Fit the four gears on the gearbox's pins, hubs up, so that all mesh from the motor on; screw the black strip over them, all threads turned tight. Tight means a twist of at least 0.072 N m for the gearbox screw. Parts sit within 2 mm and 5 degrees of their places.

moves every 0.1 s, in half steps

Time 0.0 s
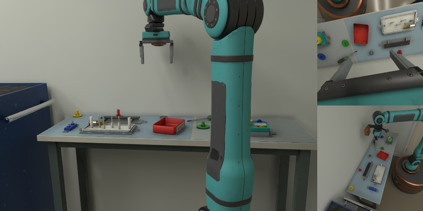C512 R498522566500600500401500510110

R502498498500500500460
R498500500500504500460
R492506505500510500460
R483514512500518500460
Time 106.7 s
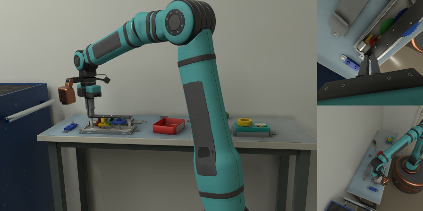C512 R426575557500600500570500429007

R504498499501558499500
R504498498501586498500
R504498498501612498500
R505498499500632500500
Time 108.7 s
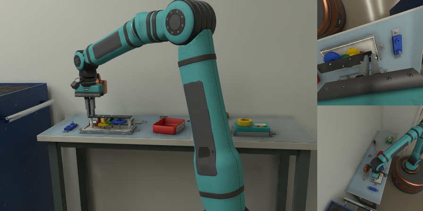C512 R426575557500600501403500525007

R503498495498550501500
R503498497500548500500
R503498497499558498500
R503498496499586498500
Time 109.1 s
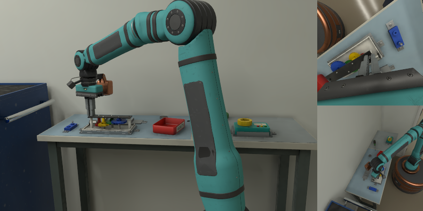C512 R426575557500600500414500551007

R501498497499612498500
R500498497500632500500
R501496499500488500500
hold
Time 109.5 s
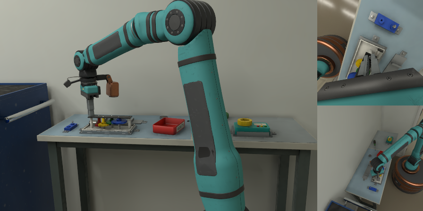C512 R426575557501600500455500589007

hold
hold
hold
R503496497501542501500
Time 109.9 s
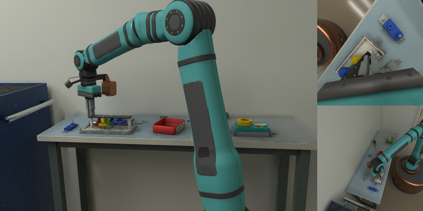C512 R426575557501600500428500569007

R503496497501592501500
R503496497500630500500
R501496498501644498500
R501496498501648498500
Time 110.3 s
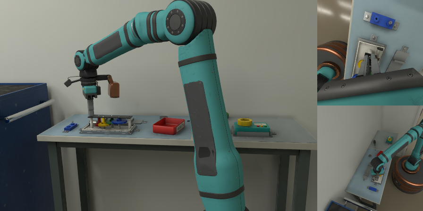C512 R426575557500600500476500597007

R500496498500644498500
R502496498500606500500
R502496498500562500500
hold
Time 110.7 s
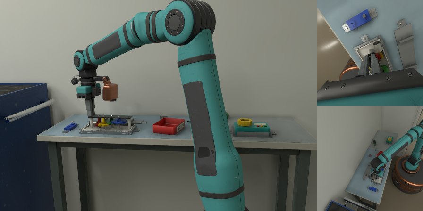C512 R426575557501600500539499592007

hold
hold
hold
R502496499500500500514
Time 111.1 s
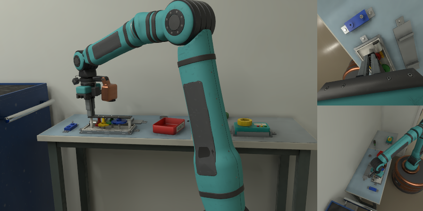C512 R426575557501600500542499591007

hold
hold
hold
R497492499
R490480502
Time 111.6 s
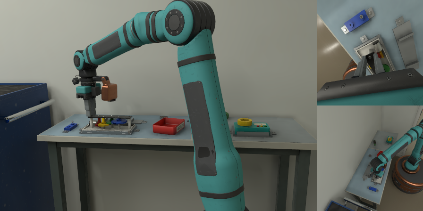C512 R426575558501600500542499591021

R483474506501494502500
R480476509501482502500
R480482509501470502500
R483490507500458500500
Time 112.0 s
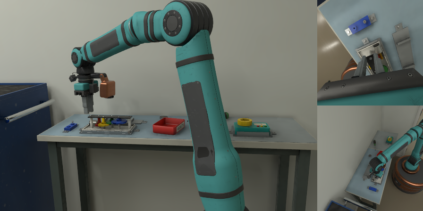C512 R423572559501600500535500594021

R485492506500452500500
R485494507500450500500
R485494506500448500500
R483496507500448500500
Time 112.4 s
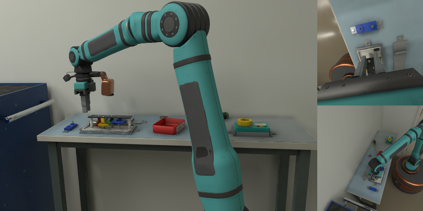C512 R421571560501600500509500600021

R482496506500448500500
R482496506500448502500
R482494507500448502500
R481494508500448502500
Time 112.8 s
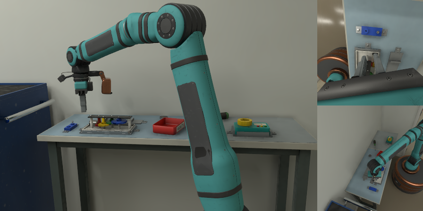C512 R418571562500600500480500598021

R480496510500450500500
R478498511500450500500
R478498509500450500500
R479498508502448501500
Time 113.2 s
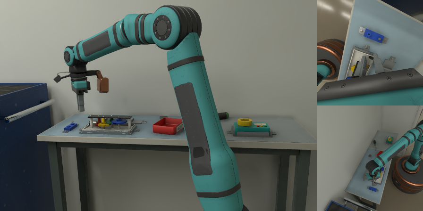C512 R414571563501600500454500589021

R478498509502448501500
R479498508502448501500
R480500508500448500500
R482502509500448500500
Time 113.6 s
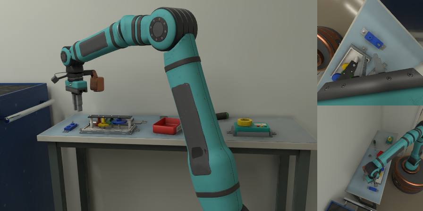C512 R410571565500600500431500572021

R485502507499448501500
R485502508499450501500
R485502507501450502500
R484504506501450502500
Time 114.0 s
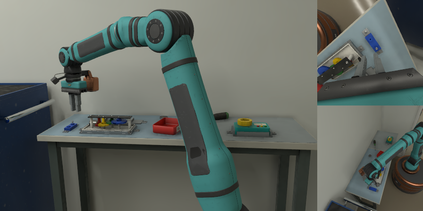C512 R408572566500600500413500550021

R484506504501452502500
R483512506500456500500
R480522508500468500500
R480538509500480500500
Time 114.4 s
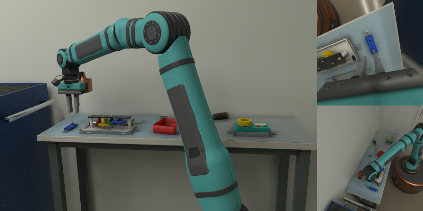C512 R405574568500600500404500527021

R483544507
R491542504
R496528501
R500514498
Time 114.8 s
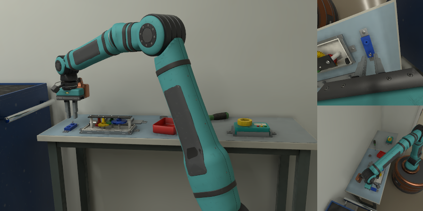C512 R402581569500600500403500523021

R501504498
hold
hold
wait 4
R501504498
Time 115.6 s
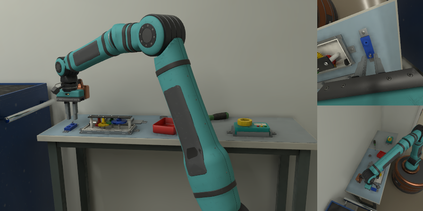C512 R402582569500600500403500523021

R501510498
R501512498
R500510498
hold
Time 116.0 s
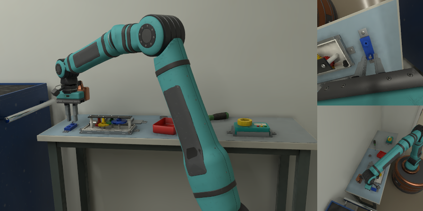C512 R402584569500600500403500523021

R501502498
hold
R502498500500500500479
hold
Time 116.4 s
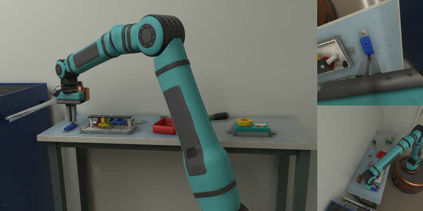C512 R402585569500600500403500523008

hold
R501496498
hold
hold
hold
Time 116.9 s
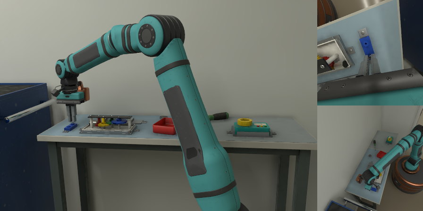C512 R402584569500600500403500523007

R501480498
R503462497
R515434494
R533416490
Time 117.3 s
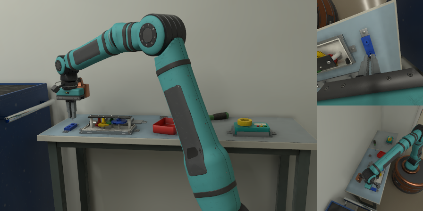C512 R403579569500600500403500523007

R552420484500490500500
R563434481500478500500
R567456480500466500500
R566472481500456500500
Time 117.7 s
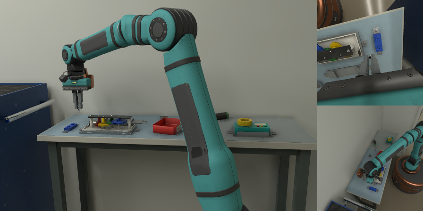C512 R412569566500600500401500512007

R564482481500452500500
R564486479500448500500
R570488477500448500500
R575490476500448500500
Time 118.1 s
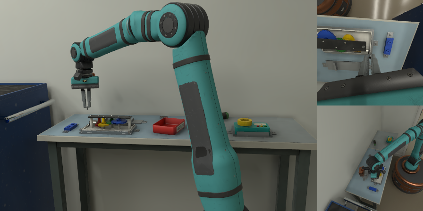C512 R423567563500600500401500483007

R582492476500448500500
R585496475500448500500
R588496475502448501500
R588496474502448501500
